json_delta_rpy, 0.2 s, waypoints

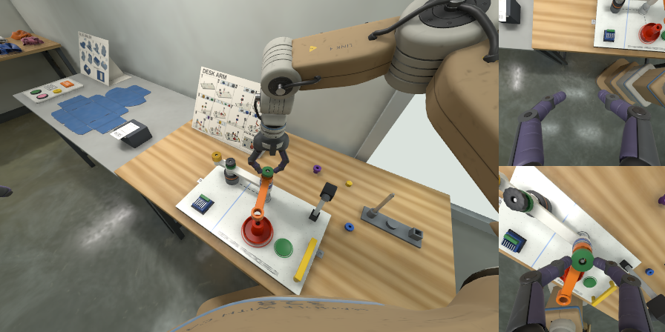R 435 -151 998, 0 0 -100, -17 -99 0, 32, tips 0 -23 145, 0 25 146. L 357 357 1189, 23 -19 -95, -64 -77 0, 50, tips 0 34 146, 0 -33 147. Base. Head -13 49. Camera 94 -15 1429, 64 -15 -75, -22 -98 0

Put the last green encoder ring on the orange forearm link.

{"right": {"position": {"x": 0.4, "y": -0.3, "z": -9.4}, "rotation": {"roll": 0.0, "pitch": -0.2, "yaw": 0.0}, "grip": 0.14, "thumb": {"thumb_x": 0.0, "thumb_y": 7.6, "thumb_z": -2.3}, "index": {"index_x": 0.0, "index_y": -12.2, "index_z": -3.1}}, "left": {"position": {"x": 0.3, "y": 0.3, "z": -0.1}, "thumb": {"thumb_x": 0.0, "thumb_y": 0.7, "thumb_z": 0.0}, "index": {"index_x": 0.0, "index_y": 0.2, "index_z": 0.0}}}
